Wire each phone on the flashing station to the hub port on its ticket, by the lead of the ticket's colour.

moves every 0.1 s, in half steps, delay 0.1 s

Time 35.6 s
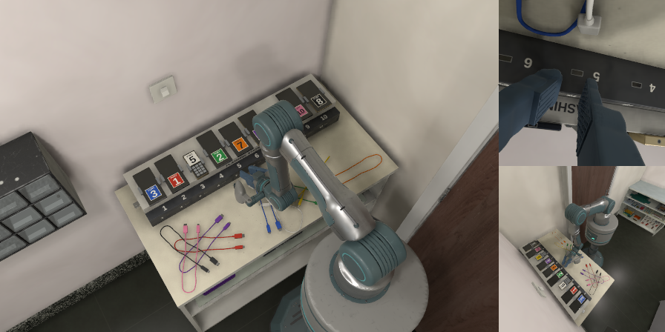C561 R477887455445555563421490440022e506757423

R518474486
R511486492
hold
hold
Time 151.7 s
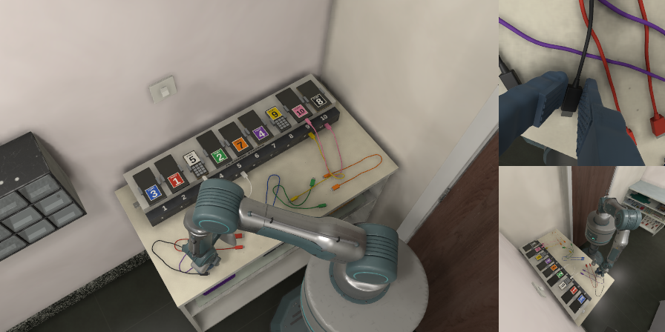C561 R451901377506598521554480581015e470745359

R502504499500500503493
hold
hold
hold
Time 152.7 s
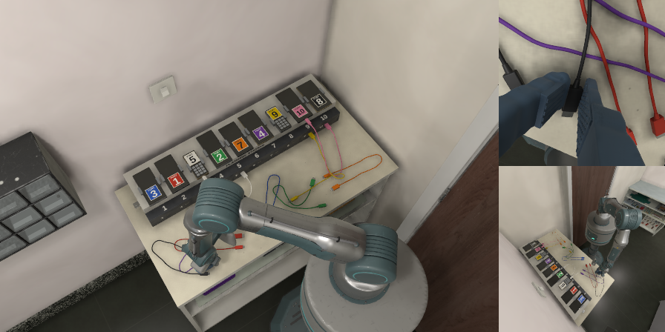C561 R450900377504598520555481581014e471744359

R506470501
R503480500
hold
hold
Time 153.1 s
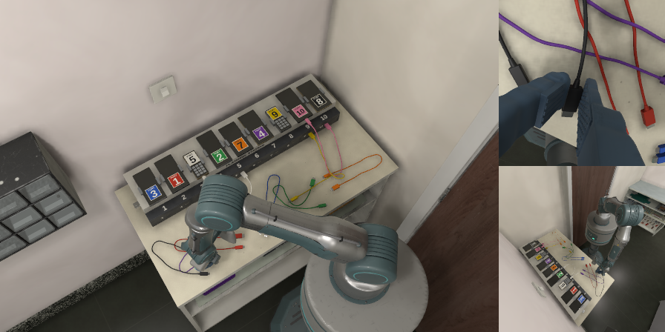C561 R451895377504598520555481581014e472739359

hold
R504496499
R504492499
R504486499500502500500
R503476500
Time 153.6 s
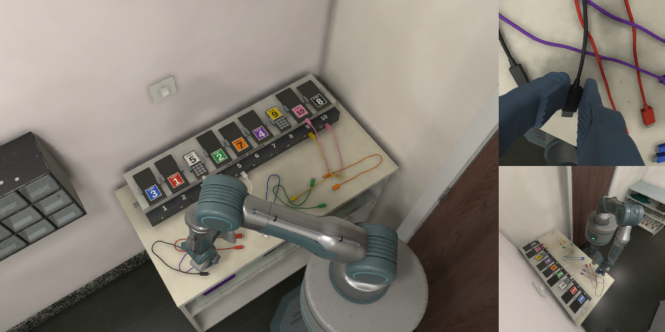C561 R451895377504598520555481581014e473739359

R504462499500504500500
R504452499500506500500
R503444497500508500500
R503438497499508498500
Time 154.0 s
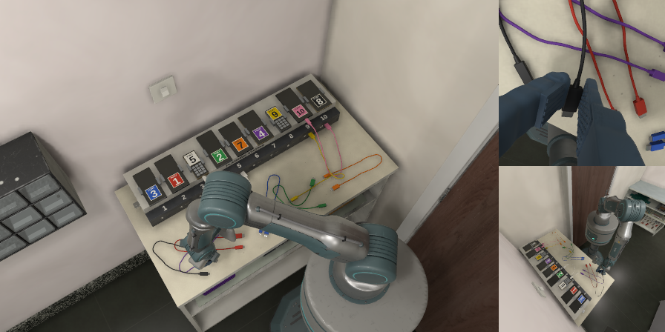C561 R451888377505598520557481580014e476733359

R503428495499510498500
R502418493500514500500
R502404490501516499500
R502394490500518497500
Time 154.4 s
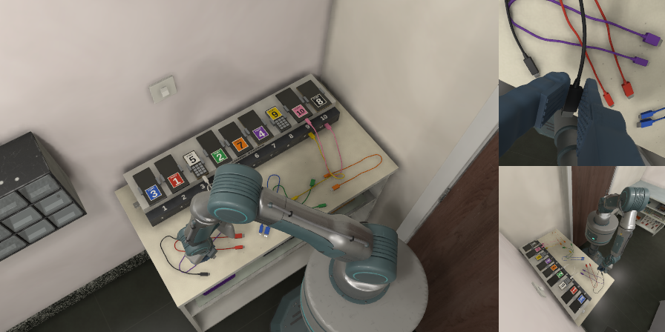C561 R450874376506598520563481575014e483722357

R501388490499520499500
R501384490499520499500
R499382489498522499500
R498382486498524499500
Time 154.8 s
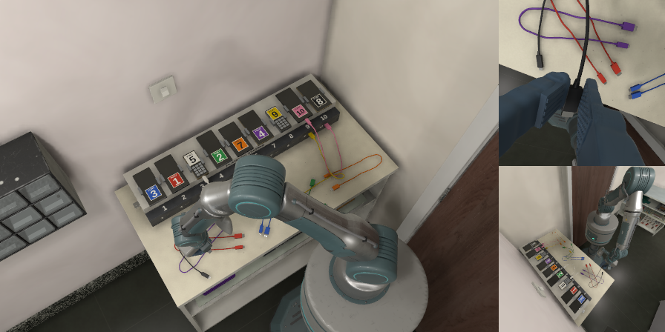C561 R450852374510598518572480566014e495708354

R497384483498526499500
R497384483498526499500
R498384485499526497500
R497382485501526498500
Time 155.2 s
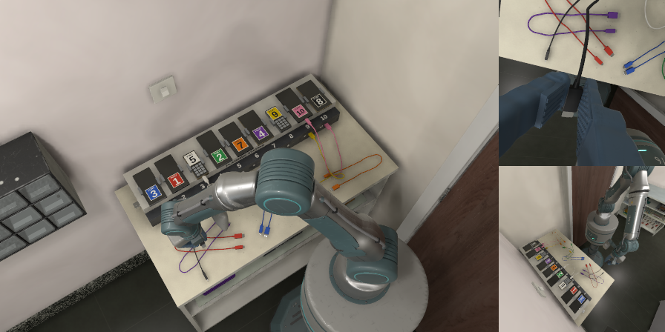C561 R449828371513598515583481553014e508697351

R496382485500524500500
R497384486498524499500
R497384486498526499500
R499384489501528498500
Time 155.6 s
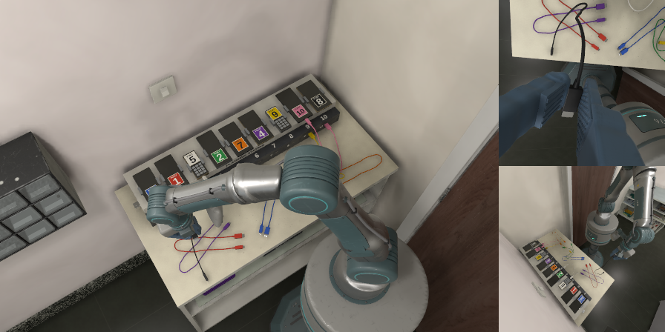C561 R447804368516598512591481538014e519691349

R505384495501528498500
R517394508498530498500
R527408523498530500500
R534424532500528500500
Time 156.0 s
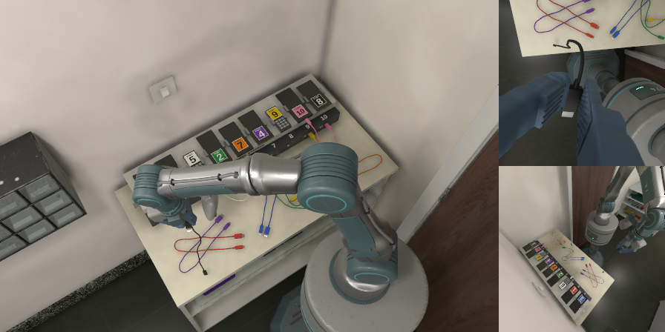C561 R448781367518598508596480519014e526688348

R536436536500528500500
R539442541500528498500
R546444548500528498500
R555454559500528500500
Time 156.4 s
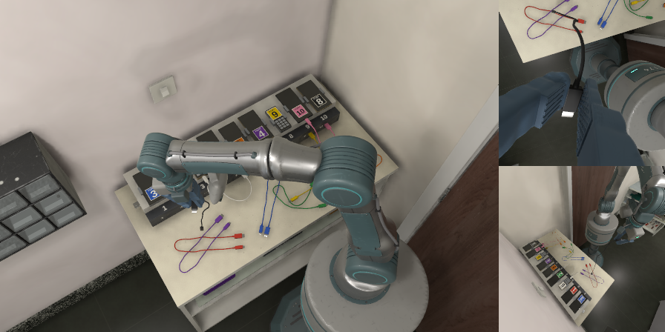C561 R455767374520598503598480499014e533685350

R566468572500528500500
R571486582500528500500
R571498590500528500500
R569508592499526498500
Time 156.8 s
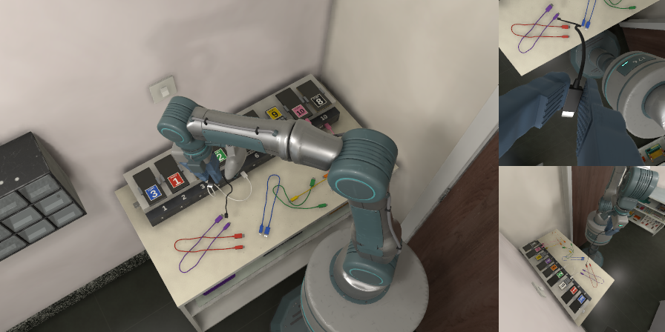C561 R467761388520598498596481480014e541683352

R567514593501524497500
R562516593502524499500
R561518593502524499500
R550516573502520499500
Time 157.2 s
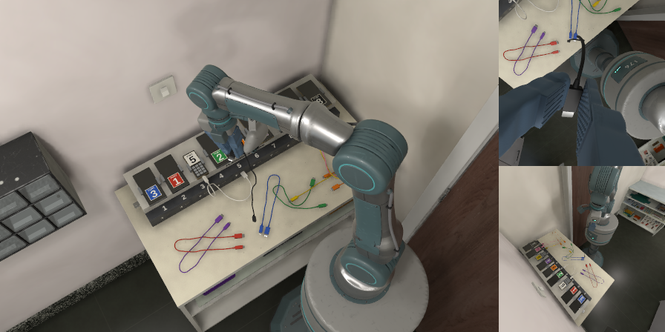C561 R480763408519598494590480462014e544683356

R527510538
hold
R500498496
hold
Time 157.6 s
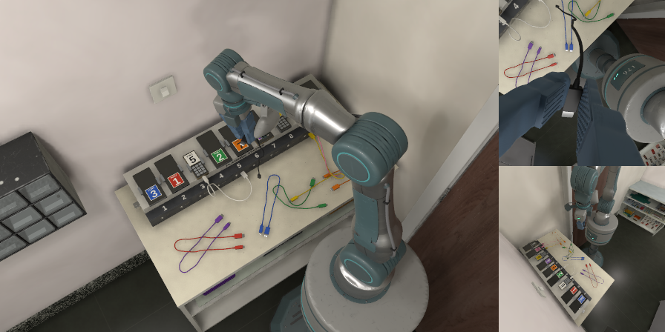C561 R486766418519598492587480454014e544684359

hold
hold
R502498499
R502498499
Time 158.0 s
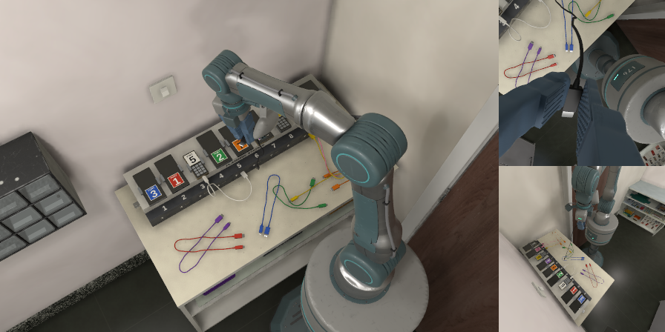C561 R486766418519598493587480455014e544684360

hold
hold
R524510537501510502500
R547524574498522501500
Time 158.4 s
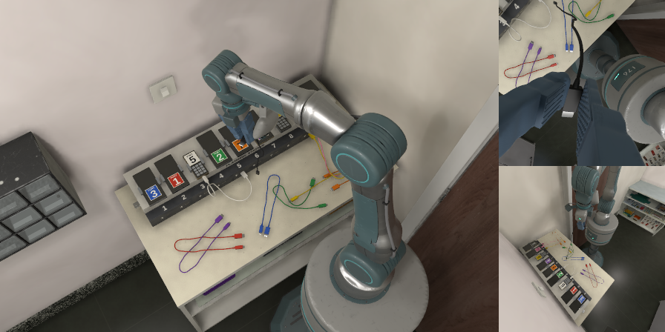C561 R486766418519598493587480455014e544684360

R562536593498526501500
R563540588500526500500
R565544576503526500500
R566548567503526500500
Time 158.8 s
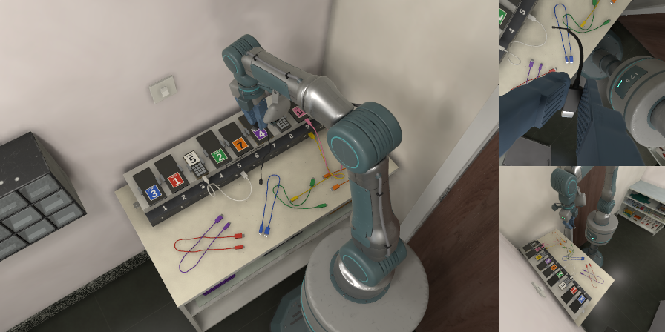C561 R496773434517598488578480441014e543686368

R568552562500526500500
R571552559500526500500
R576556555502526501500
R581558548503524500500
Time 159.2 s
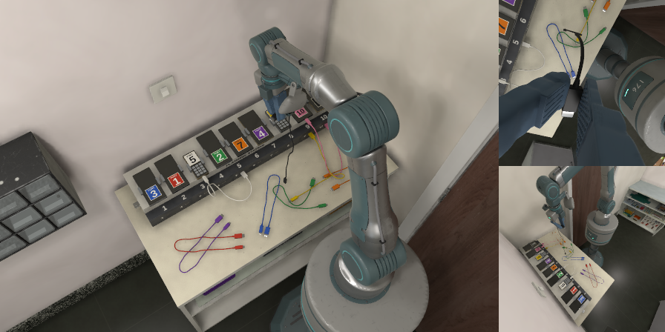C561 R510783448514598485566480427014e544689378

R582558539501524498500
R580558531500524500500
R577556527500522500500
R576554522503520499500
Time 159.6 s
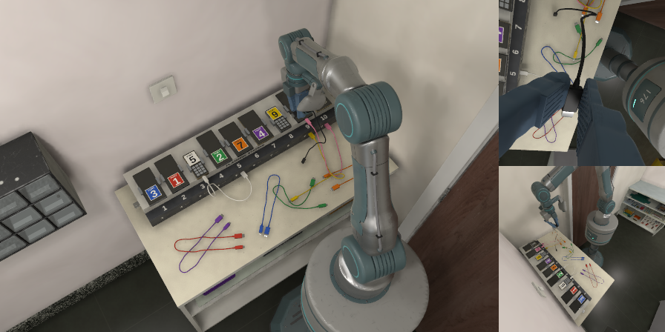C561 R527796457510598483552480417014e548692386

R574552520503520499500
R574552520500522500500
R575554522500522500500
R577560523500524500500
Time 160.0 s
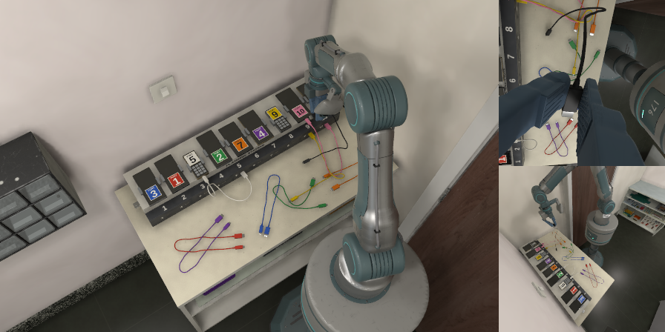C561 R542808462507598481539480410014e554695393

R568574525500532500500
R551586526500542500500
R516598525502550498500
R482602523502556498500
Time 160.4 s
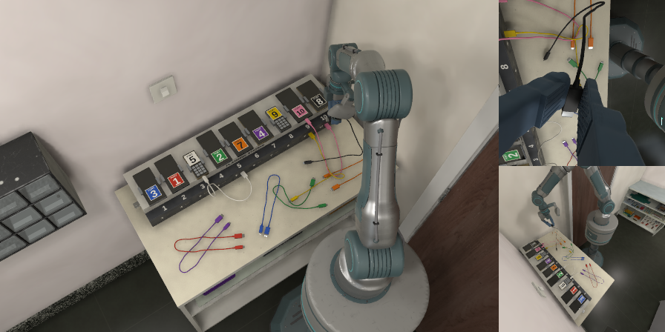C561 R556823468502598479517479404014e560702405

R452600517502558500500
R439596515502558500500
R435592513502556501500
R437592513503556501500
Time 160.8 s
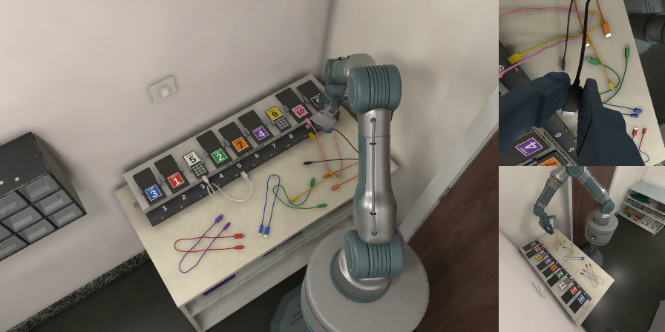C561 R549845473495598480477479405014e558713417

R440592514503554501500
R446594515503550501500
R453594514503546500500
R462592514501542502500
